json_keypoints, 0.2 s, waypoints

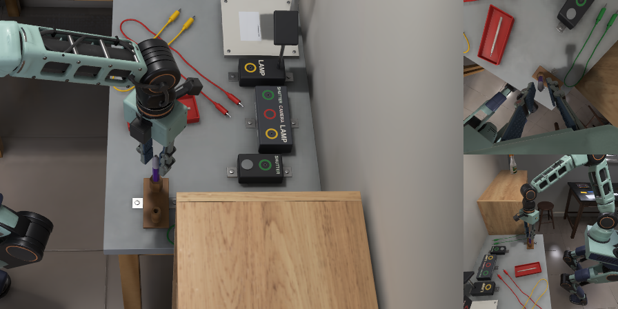R 478 160 114, 0 0 -100, 94 -35 0, 30. Camera 719 -549 1356, -7 52 -85, 96 27 8
{"arm": {"points": [477.8, 159.9, 234.1, 454.3, 168.8, 114.1, 501.4, 151.5, 114.1]}}

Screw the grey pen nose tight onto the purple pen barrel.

{"arm": {"points": [477.7, 159.9, 236.1, 452.4, 169.5, 116.1, 503.2, 150.7, 116.1]}}
